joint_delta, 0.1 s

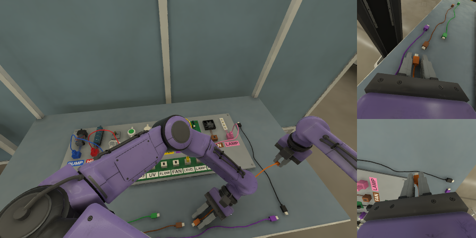R joints 77 36 96 77 -68 -103 -75, 588 -194 97, 0 0 -100, -53 -85 0, 15. L joints 85 -11 45 72 0 -117 72, 265 26 21, -73 46 -50, 54 84 0, 26. Torso joints 735. Base. Camera 122 36 691, 61 30 -73, 45 -89 0

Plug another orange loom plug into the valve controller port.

R500499500499500500500485 L495499497495496503496500 B500500500
